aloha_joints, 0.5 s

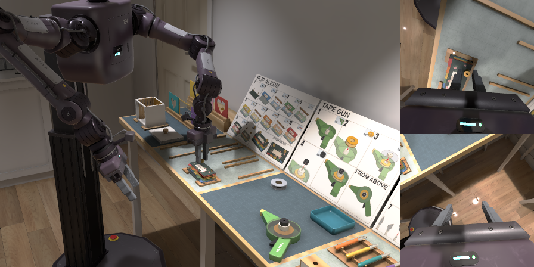R joints 25 110 -70 120 -14 1 -99, 372 -433 145, 47 17 -87, 35 -94 0, 71. L joints 69 14 -97 81 -74 -18 126, 435 15 50, 0 0 -100, 50 87 0, 23. Torso joints 820. Camera 899 -1435 771, -29 88 -38, 95 31 0
[1.203, 0.248, -1.701, 1.416, -1.289, -0.317, 2.195, 0.21, 0.439, 1.913, -1.218, 2.088, -0.251, 0.015, -1.719, 0.65, 0.820]

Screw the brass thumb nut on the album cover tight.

[1.136, 0.255, -1.603, 1.401, -1.347, -0.388, 2.781, 0.11, 0.440, 1.915, -1.217, 2.089, -0.252, 0.016, -1.718, 0.65, 0.819]
